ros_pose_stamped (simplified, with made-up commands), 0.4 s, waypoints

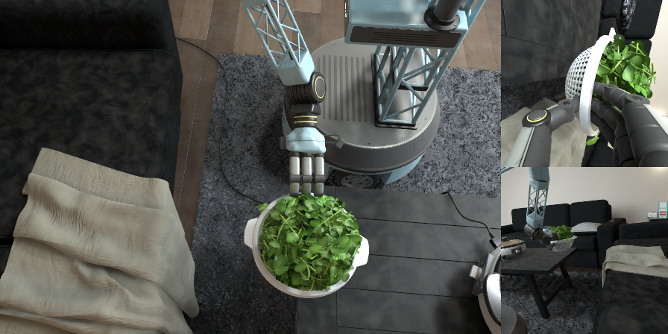R 256 624 176, -6 88 -47, -3 47 88, 6, tips 0 -15 174, 30 18 178, 0 13 177, -30 18 179. Camera 358 1136 1273, 4 -47 -88, -100 -8 0
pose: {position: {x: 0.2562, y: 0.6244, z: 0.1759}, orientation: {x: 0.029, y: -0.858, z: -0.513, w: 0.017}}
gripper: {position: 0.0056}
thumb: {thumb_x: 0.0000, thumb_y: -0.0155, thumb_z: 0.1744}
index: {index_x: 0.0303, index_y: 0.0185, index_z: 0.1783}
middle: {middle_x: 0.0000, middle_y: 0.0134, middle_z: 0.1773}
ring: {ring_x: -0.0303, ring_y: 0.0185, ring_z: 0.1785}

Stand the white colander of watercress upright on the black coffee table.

pose: {position: {x: 0.1299, y: 0.6428, z: 0.1390}, orientation: {x: 0.168, y: -0.837, z: -0.511, w: 0.099}}
gripper: {position: 0.0000}
thumb: {thumb_x: 0.0000, thumb_y: 0.0074, thumb_z: 0.1633}
index: {index_x: 0.0303, index_y: 0.0008, index_z: 0.1715}
middle: {middle_x: 0.0000, middle_y: 0.0028, middle_z: 0.1730}
ring: {ring_x: -0.0303, ring_y: -0.0002, ring_z: 0.1706}
